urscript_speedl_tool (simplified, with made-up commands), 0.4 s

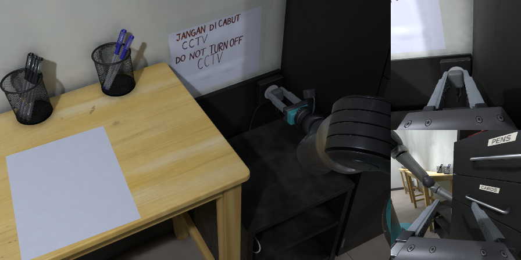R 630 688 747, -95 7 32, 32 4 95, 80. L 195 885 1084, -42 11 90, 90 -1 43, 35. Camera 994, -4 69 73, 100 6 0

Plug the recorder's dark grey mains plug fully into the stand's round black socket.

right: speedl(in_tool([0.000, 0.000, 0.000, 0.00, 0.00, 0.00]), a=5)
right: rq_move(0)
left: speedl(in_tool([-0.002, 0.001, 0.019, 0.00, 0.00, 0.00]), a=5)
left: rq_move(174)
